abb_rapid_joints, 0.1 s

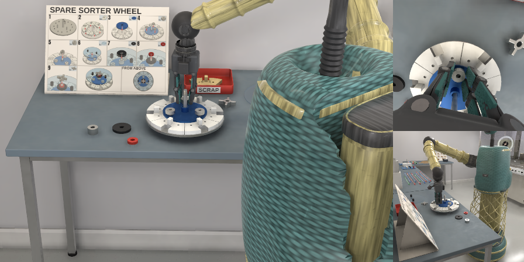R joints 120 35 46 99 -67 -63 -86, 774 -190 76, 0 0 -100, -71 -71 0, 27. Torso joints 617. Base. Camera -723 932 958, 69 -54 -47, -61 -79 2
MoveAbsJ [119.7,34.8,46.3,99.0,-67.3,-63.2,-85.8], vmax, fine, tool0;
g_MoveTo 26.7;
Set_torso [617.4];
Set_base [0.0,0.0,0.0];

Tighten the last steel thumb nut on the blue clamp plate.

MoveAbsJ [121.6,32.8,43.1,98.8,-65.2,-61.2,-60.5], vmax, fine, tool0;
g_MoveTo 0.4;
